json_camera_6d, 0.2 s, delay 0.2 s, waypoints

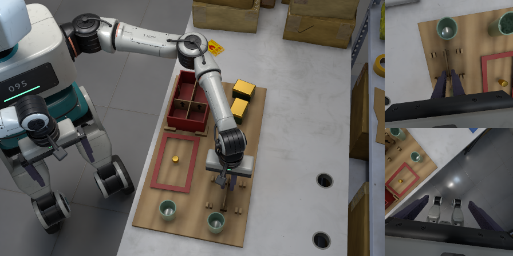R -333 108 1147, 3 54 84, -87 43 -25, 128. L 108 175 1335, 3 54 84, -98 -16 13, 16. Base. Camera 1272, -3 -54 -84
{"right": {"position": [-0.333, 0.108, 1.147], "rotation": [0.496, 0.720, -0.485, -0.868, 0.432, -0.247], "gripper": 0.128}, "left": {"position": [0.108, 0.175, 1.335], "rotation": [-0.207, 0.827, -0.522, -0.978, -0.161, 0.134], "gripper": 0.016}, "base": [0.000, 0.000, 0.000]}

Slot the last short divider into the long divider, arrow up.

{"right": {"position": [-0.333, 0.107, 1.148], "rotation": [0.496, 0.720, -0.484, -0.867, 0.432, -0.247], "gripper": 0.128}, "left": {"position": [0.109, 0.176, 1.339], "rotation": [-0.206, 0.822, -0.531, -0.978, -0.156, 0.137], "gripper": 0.000}, "base": [0.000, 0.000, 0.000]}
